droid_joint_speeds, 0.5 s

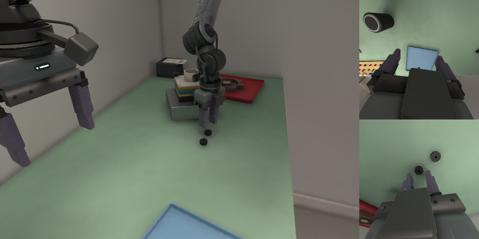R joints 66 19 -125 110 -55 -36 17, 230 -94 54, 0 0 -100, 34 94 0, 36. L joints -61 87 45 139 -80 -14 135, 251 390 269, 0 0 -100, 0 -100 0, 94. Torso joints 744. Base. Camera -56 527 453, 47 -73 -50, -84 -54 -2

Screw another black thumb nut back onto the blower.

[-0.07, -0.03, -0.07, -0.15, 0.15, 0.00, -0.12, 0.62, 0.00, 0.00, 0.00, 0.00, 0.00, 0.00, 0.00, 0.00, 0.000, 0.000, 0.000, 0.000]
